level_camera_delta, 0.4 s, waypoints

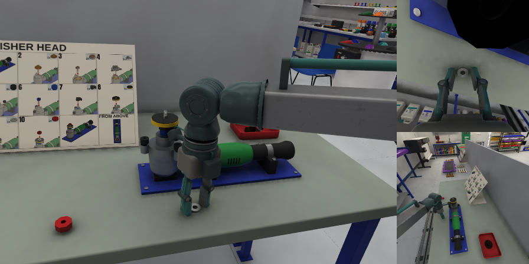R 20 387 454, 0 100 0, 79 0 61, 35. Base. Camera 403, 3 44 90, 100 -7 0

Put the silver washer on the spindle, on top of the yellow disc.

R500500500500500500483 B500500500
